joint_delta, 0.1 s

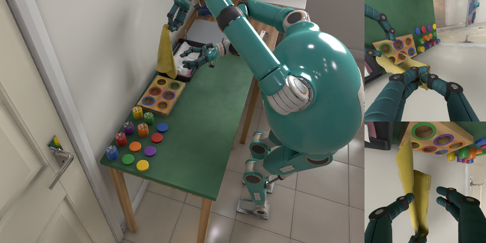R joints 87 61 -75 139 -9 -68 0, 517 -18 171, 85 50 -18, -51 86 0, 44, tips 0 -31 145, 12 30 147, -12 30 146. L joints 149 4 -108 30 -82 116 111, 577 -8 326, 24 66 -71, 25 66 71, 0, tips 0 -1 141, 12 -2 145, -12 -3 146. Torso joints 389. Base. Camera 181 1010 1009, 21 -62 -76, -94 -33 1

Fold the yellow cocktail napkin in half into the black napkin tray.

R500500500500500500500501t500499500i500501500m500500500 L500500500501500500500500t500478484i500521488m500522486 B500500500
